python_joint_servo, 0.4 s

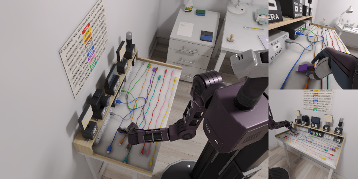R joints 4 -4 21 79 -49 -81 137, 352 -361 804, 34 -33 -88, -75 -65 -5, 15, tips 12 20 105, 13 59 105, 6 37 62, -8 33 56, -18 33 50. Torso joints 823. Base. Camera 555 289 2048, -22 -58 -78, -93 36 0
arm.servo_j([0.066, -0.078, 0.358, 1.383, -0.862, -1.410, 2.393])
arm.gripper.move(0.015)
arm.move_thumb(0.012, 0.020, 0.105)
arm.move_index(0.013, 0.059, 0.105)
arm.move_middle(0.006, 0.037, 0.062)
arm.move_ring(-0.008, 0.033, 0.056)
arm.move_little(-0.018, 0.033, 0.050)
torso.move(0.823)
base.move(0.000, 0.000, 0.000)

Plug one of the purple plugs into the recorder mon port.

arm.servo_j([-0.062, 0.011, 0.270, 1.573, -0.676, -1.377, 2.057])
arm.move_index(0.012, 0.059, 0.106)
arm.move_middle(0.006, 0.037, 0.063)
arm.move_ring(-0.009, 0.033, 0.056)
arm.move_little(-0.017, 0.033, 0.050)
